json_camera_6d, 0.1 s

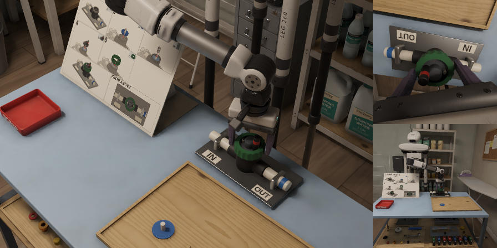R 158 51 1297, 0 73 68, -93 -25 27, 83. Base. Camera 1018, -1 -73 -69
{"arm": {"position": [0.158, 0.051, 1.297], "rotation": [-0.369, 0.635, -0.678, -0.929, -0.251, 0.270], "gripper": 0.083}, "base": [0.000, 0.000, 0.000]}

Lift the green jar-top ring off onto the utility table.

{"arm": {"position": [0.158, 0.051, 1.297], "rotation": [-0.767, 0.440, -0.467, -0.641, -0.528, 0.557], "gripper": 0.083}, "base": [0.000, 0.000, 0.000]}
